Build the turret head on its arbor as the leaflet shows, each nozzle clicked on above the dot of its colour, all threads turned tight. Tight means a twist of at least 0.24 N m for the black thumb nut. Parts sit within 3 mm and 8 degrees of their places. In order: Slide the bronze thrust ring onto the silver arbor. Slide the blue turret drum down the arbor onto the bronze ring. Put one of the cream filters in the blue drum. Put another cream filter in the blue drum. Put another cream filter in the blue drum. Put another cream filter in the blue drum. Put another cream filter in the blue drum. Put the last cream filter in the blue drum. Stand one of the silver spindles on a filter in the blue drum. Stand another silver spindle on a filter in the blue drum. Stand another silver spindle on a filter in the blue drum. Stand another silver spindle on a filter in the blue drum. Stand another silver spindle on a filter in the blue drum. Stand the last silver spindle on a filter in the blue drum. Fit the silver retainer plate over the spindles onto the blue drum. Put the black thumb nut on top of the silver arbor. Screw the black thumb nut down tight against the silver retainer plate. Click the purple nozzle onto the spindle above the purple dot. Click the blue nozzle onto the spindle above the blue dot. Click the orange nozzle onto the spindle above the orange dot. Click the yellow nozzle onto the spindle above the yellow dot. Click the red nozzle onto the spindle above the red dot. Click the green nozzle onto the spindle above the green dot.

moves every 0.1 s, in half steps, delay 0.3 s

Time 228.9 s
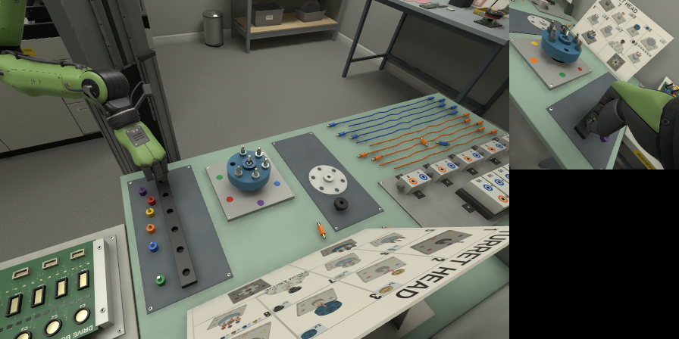C548 R447616349500600500569500427000t515535625i516558626m506543574r490541566e358566386

R504452500500508500500t501511497i502490497m500500497r500500497
R515434502500510500500m500500497
R531430502500508500500i501489496m500500497r500500497
R557438506500500500500m500500497r500501497
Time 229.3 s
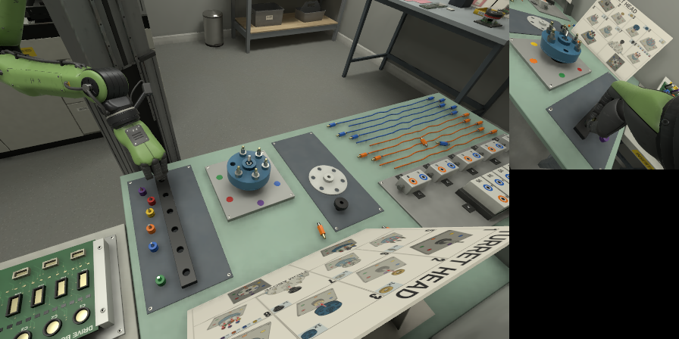C548 R447614349500600500568500427000t515537624i516557625m506543571r490541563e358565385

R579456508500490500500
R594472510500482500500m500500497r500501497
R600482509500476500500
R602486510500474500500t502511496m500500497r500501498
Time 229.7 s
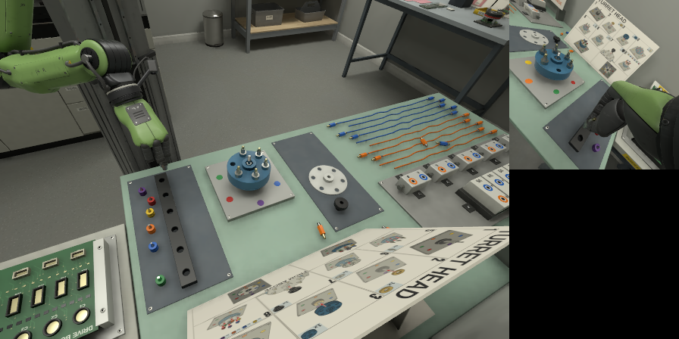C548 R456600350500600500565500424000t515537624i516556625m506544567r490541559e373573386

R599488510500474500500
R594492510500476500500
R583500510500478500500m500501499
R559508507500484500500
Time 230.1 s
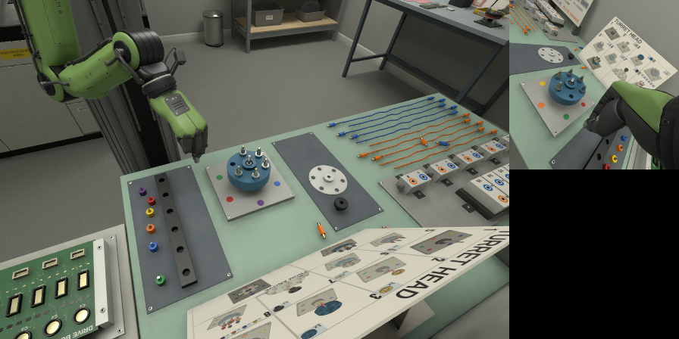C548 R476596352500600500577500436000t515537624i516556625m506544564r490543556e399580392

R532512505500492500500
R512510503501496498500
R503504502
hold
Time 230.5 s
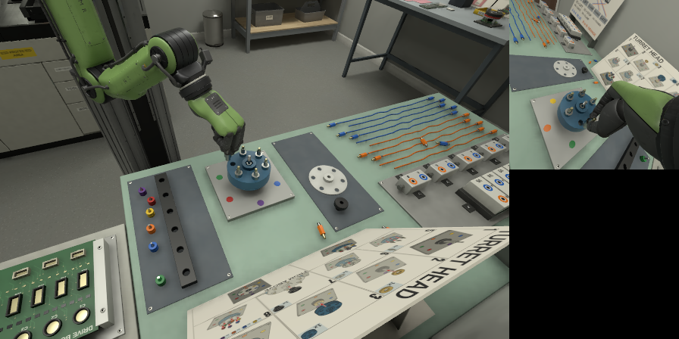C548 R491596353499600500585500447000t515537624i516556625m506545563r490543556e411580394

hold
R502504501
R502510501
R500514500
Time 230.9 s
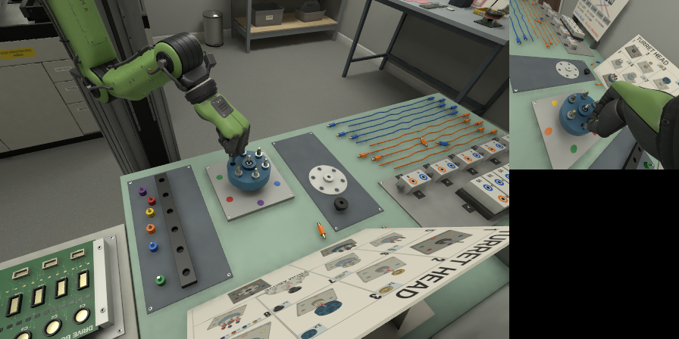C548 R492598353500600500586500448000t515537624i516556625m506545563r490543556e412580394

R500518500
R500522500
R500520500
R500512500
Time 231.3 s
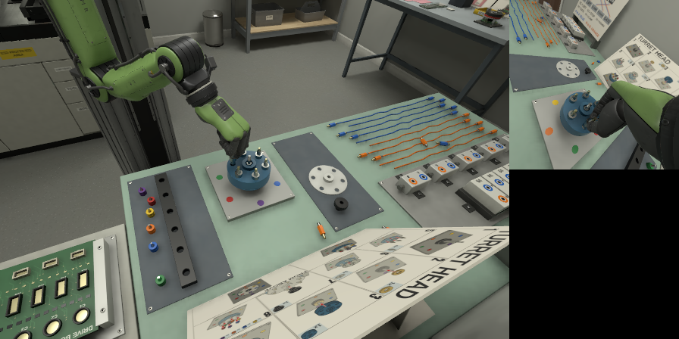C548 R492600353500600500586500448000t515537624i516556625m506545563r490543556e411580395

R500506500
hold
hold
Rt502508498i501493498
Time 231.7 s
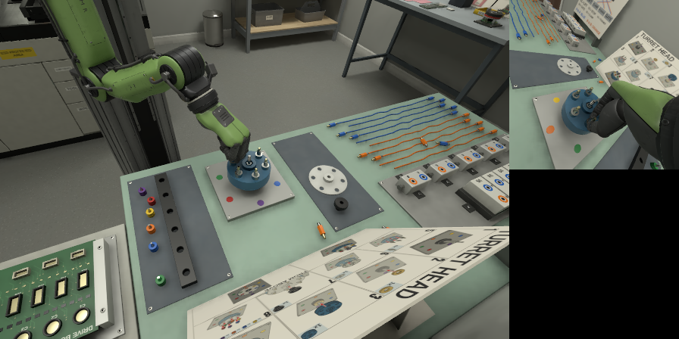C548 R493603353500600500586500448000t515537624i516556625m506545563r490543556e410580396

R500502500t501503499i501498499
Rt500499500i500501500
R500496500t500498500i500502500
R500480500t500497500i499503500
R501464498t500497500i499503500
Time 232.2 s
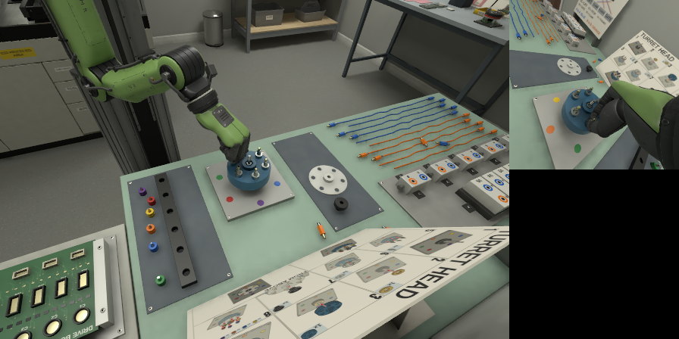C548 R492603353500600500586500448000t514536624i516557625m506545563r490543556e410580396

R501452498t500497500i499503500m500500501r500500501
R500448500500500500500i500503500m500498504r500499505
R500458500t501498500i500502500m500499507r500497506
R500474500m500499504r500498507
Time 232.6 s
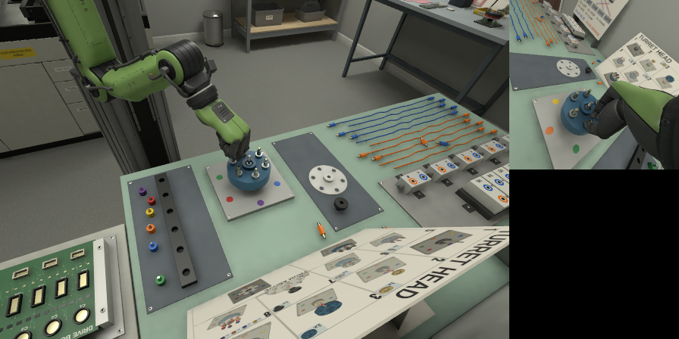C548 R492600353500600500585500448004t514533624i516560625m506545563r490543556e411580395

R500488500m500500502r500499505
Rm500500502r500500504
hold
Rm500500502
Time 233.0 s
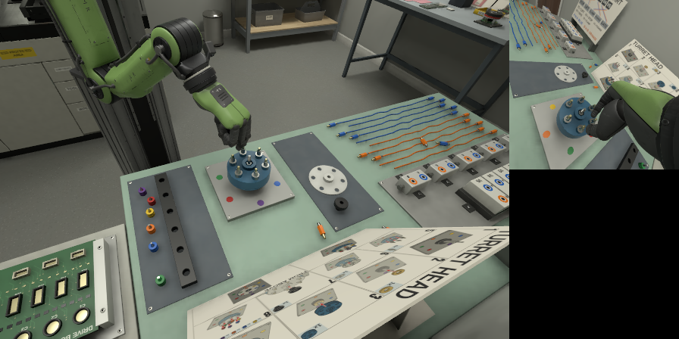C548 R492591353500600500585500448008t515530624i516563625m506543569r490540563e415580393

Ri500501500m500500504
Rt500495501i500507502m500500508
Rt500483503i499520503m499503523
Rt500469502i502531501m498524543
Rt500465498i506532498m497555545
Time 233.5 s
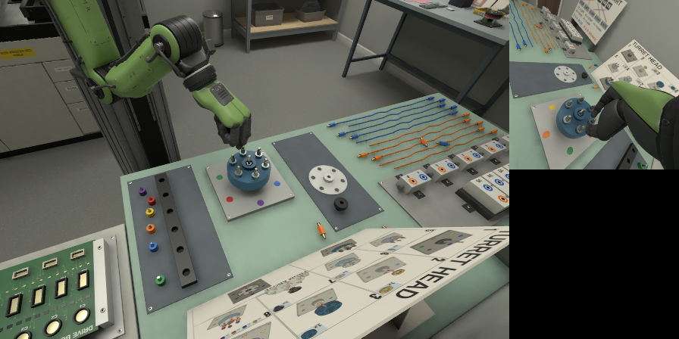C548 R492591353500600500585500448008t515530624i516563625m506543571r490540566e415580393

Rt500474496i506523496m500553528
Ri506511497m502540508
Rm503517500
hold
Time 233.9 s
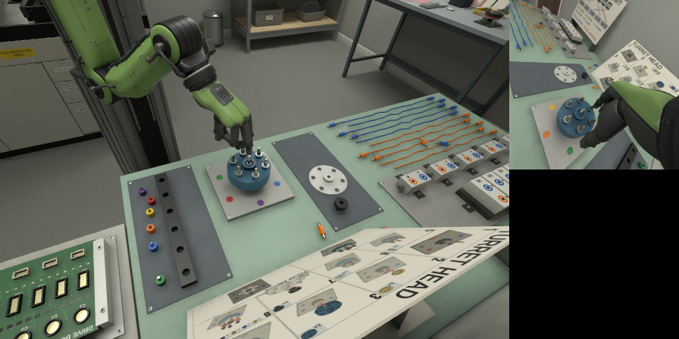C548 R492591353500600500585500448077t515497625i519599626m504579624r490540566e415580393

hold
hold
hold
B500500502
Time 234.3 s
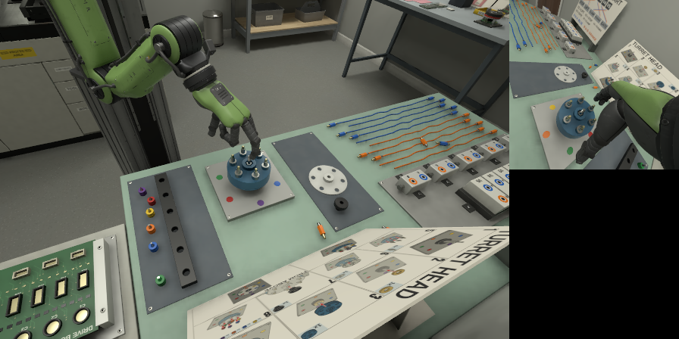C548 R492591353500600500585500448096t515488623i523606624m507606626r490540566e415580393

B500500509
B500500521
R502500501 B500500534
B500500545
B500500554
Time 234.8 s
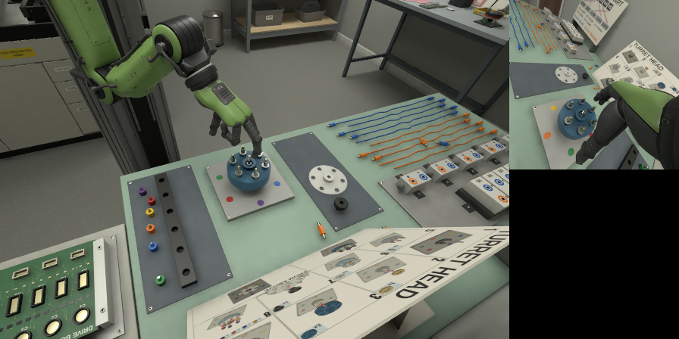C548 R495591355500600500587500450096t515488623i523606624m507606626r490540566e416580393

R502500501 B500500562
B500500569
B500500575
B500500579
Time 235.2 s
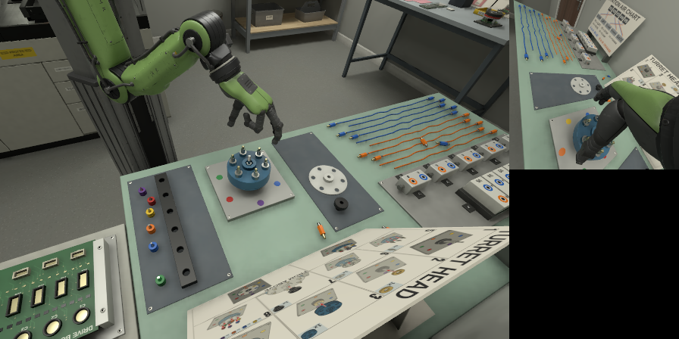C548 R506591367500600500592500462096t515488623i523606624m507606626r490540566e422580394

B500500582
B500500582
B500500580
B500500577
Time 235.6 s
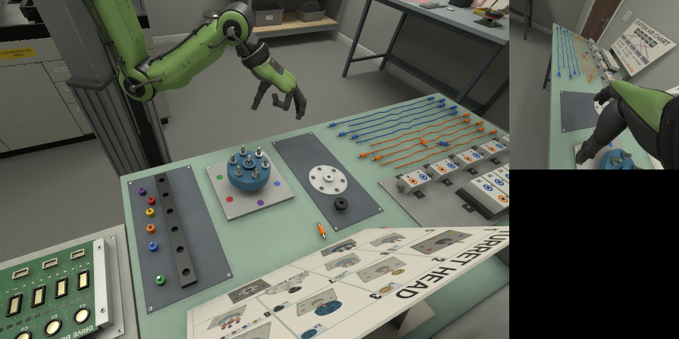C548 R522591393500600500599500486096t515488623i523606624m507606626r490540566e436580399

B500500571
B500500565
B500500557
B500500547
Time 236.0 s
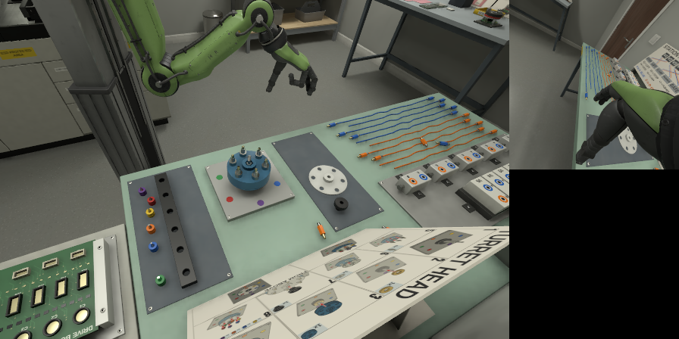C548 R531591416500600500600500506096t515488623i523606624m507606626r490540566e444580404

B500500537
B500500525
R499500498 B500500513
hold
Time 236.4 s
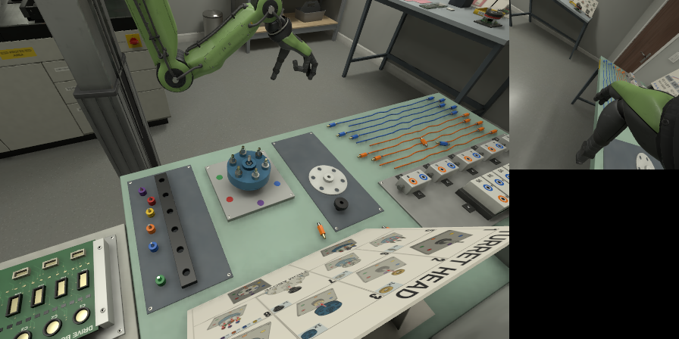C548 R534591437500600500597500522096t515488623i523606624m507606626r490540566e451580411

hold
B500500500
hold
hold
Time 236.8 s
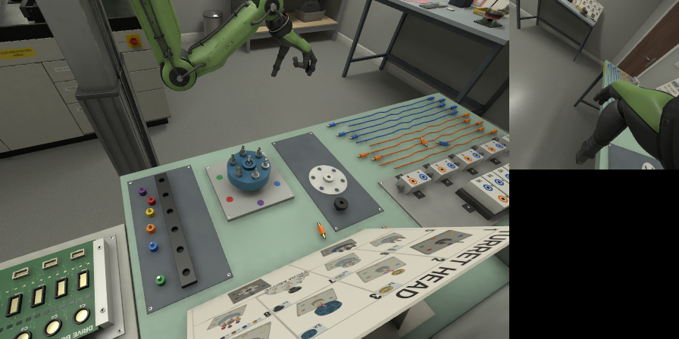C548 R534591440500600500597500525096t515488623i523606624m507606626r490540566e452580412

R502486489500506500500t500504501i500497501m500499500
R507474476500512500500t500514501i500486501m500491499
R514480454500522500500t500515501i500485501m500489500
R519496432500532500500t500513500i500488500m500488500
R522510419500538500500t500512500i500489500m500488500
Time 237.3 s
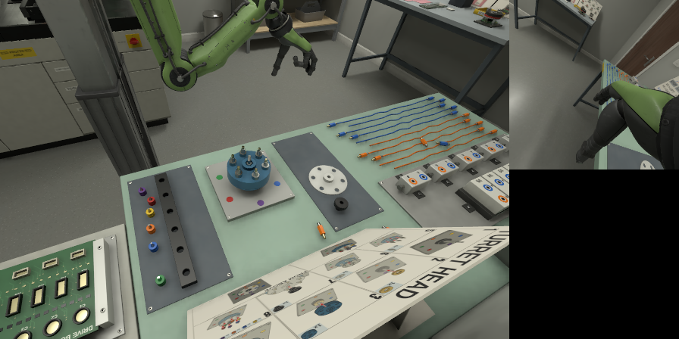C548 R535588438500600500598500521093t515493624i523600625m507603625r490540566e454579410

R523518414500540500500t500513500i500488500m500488500
R523520416500540500500t500513500i500489500m500488500
R521520417500540500500t500505500i500495500m500488500
R521520417500538500500t500502500i500495500m500495500
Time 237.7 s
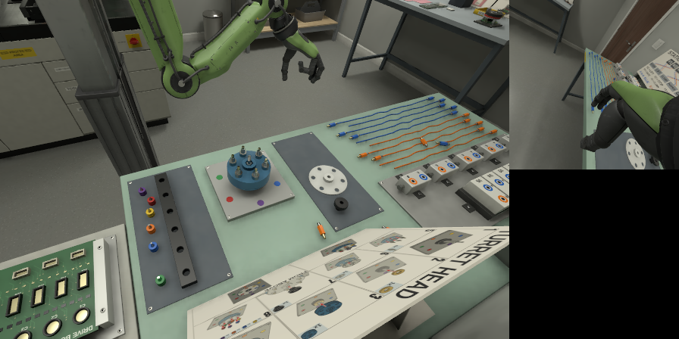C548 R538589425500600500600500499063t515509624i523585626m507589625r490540566e456578400

R523520414498538500500t500502500m500495500
R523520416500538500500m500499500
R521520417500540500500m500497500
R520518419500540500500t500503500i500498500
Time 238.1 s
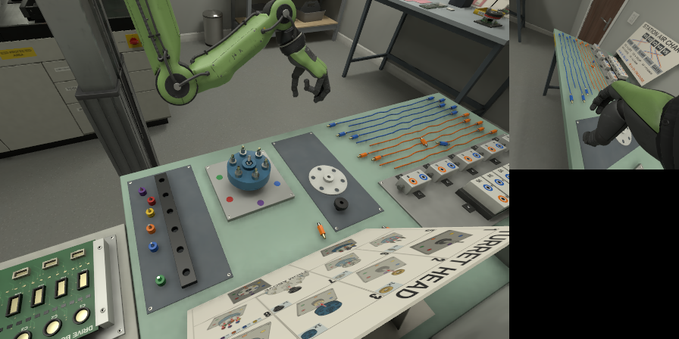C548 R543593408500600500596500471045t515517624i523576626m507577625r490540566e458575385

R520516421500538500500t500501500i501500500
R520518421498538499500
R520518419498538500500t500499500i500501500
R520518419500540500500
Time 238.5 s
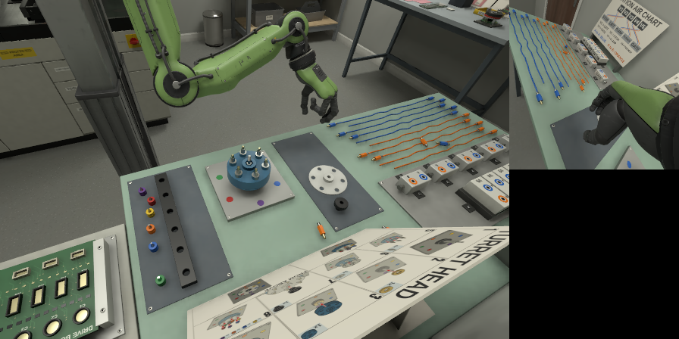C548 R548598389500600501581501442039t515520624i524573626m507574625r490540566e462569374

R520518419500540500500
R520524419500540500500
R520530419500536500500
R516540430500522498500
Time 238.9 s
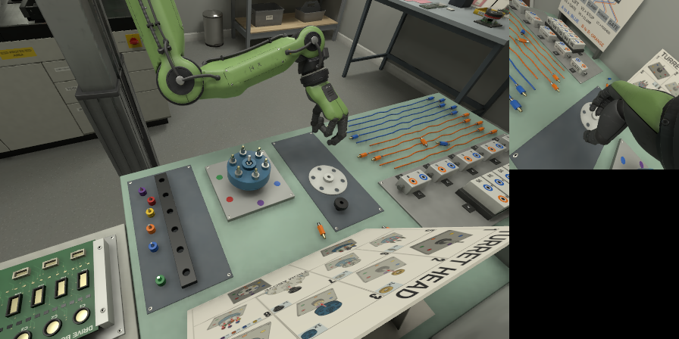C548 R552603373500600500562500421040t515519624i524574626m507574625r490540566e467565369

R512546446498508499500
R505540468500498500500
R501526487500496500500
R498512499500496500500
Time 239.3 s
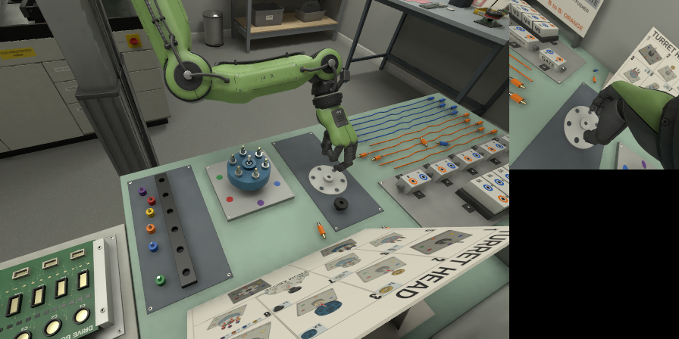C548 R556611359500600500547500412040t515519624i524574626m507574625r490540566e470562368

hold
hold
hold
R500516500500492498500
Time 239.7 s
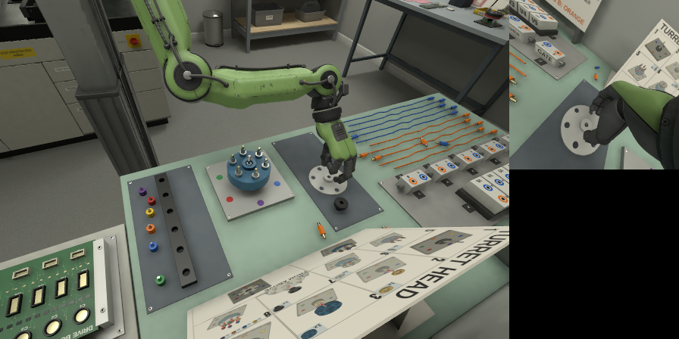C548 R556615357500600500549500413040t515519624i524574626m507574625r490540566e470563368

R500530500500486498500
R500534500500486500500
R500524502500490500500
R500514502500494500500
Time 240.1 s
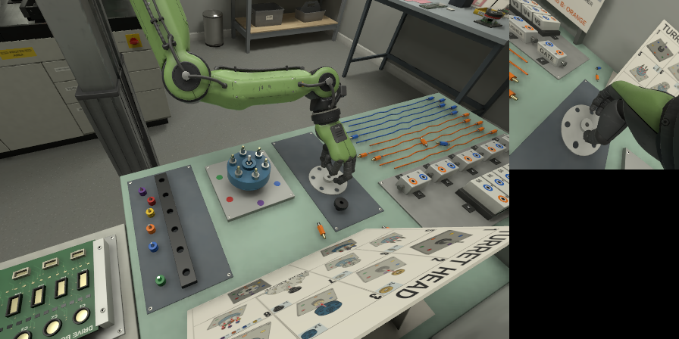C548 R556618357500600500553500415040t515519624i524574626m507574625r490540566e469563368

hold
hold
Rt500504500i500495500m500496500
Rt500505500m500495500
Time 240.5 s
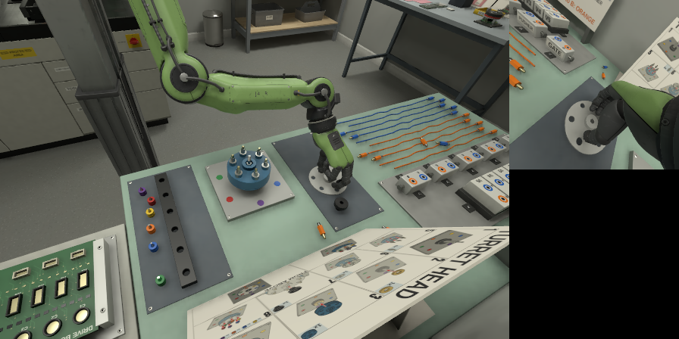C548 R556621357500600500557500418040t515519624i524574626m507574625r490540566e468564368

Ri500494500m500495500
Rt500505500i500494500m500495500
Rt500505500i500494500m500495500
Rt500505500i500494500m500495500
Rt500506500i500494500m500499500
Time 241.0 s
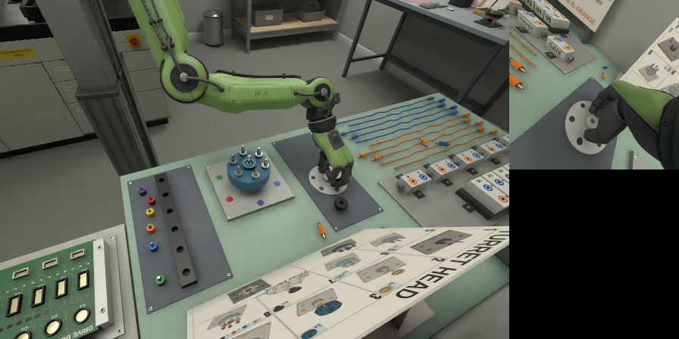C548 R556621357500600500557500418031t515523625i524569626m507569625r490540566e468564368

Rt501506500i500499500
Rt501504499i500497499m500497499
Rt501510497i499494498m499493498r500500498
Rt502516495i498490497m499490497r500500497
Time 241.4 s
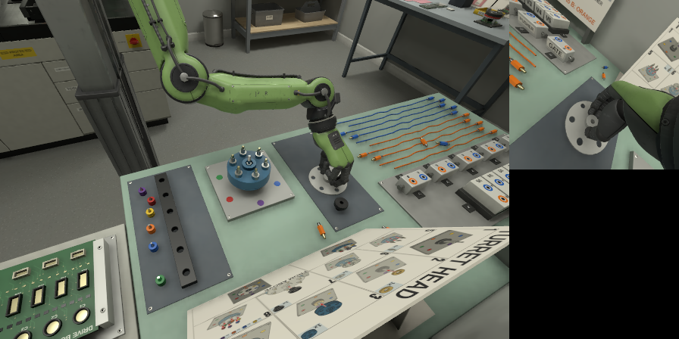C548 R557621357500600500557500418023t515527625i524564626m507566626r490540566e468564368

Rt502517495i498490497
R498496499500502500500t502518495i498490497m500491497r500500497
R496472499500512500500i499490497r500500497
R493442504500524500500
R479418515500534500500r500500497
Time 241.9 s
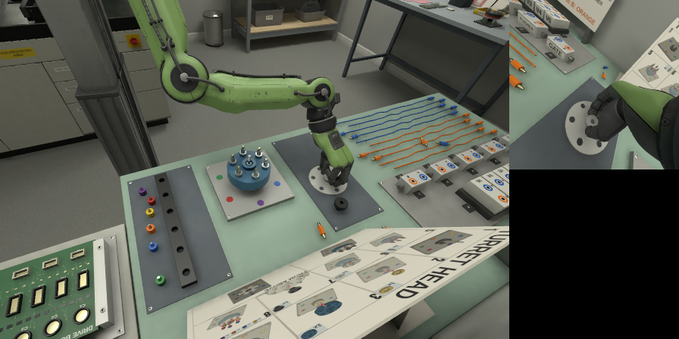C548 R556621357500600500557500418020t515528624i524563626m506564625r490540563e468564368

R459412526500536500500
R439420539500532500500
R423434547500524502500r500501498
R414448551500514502500
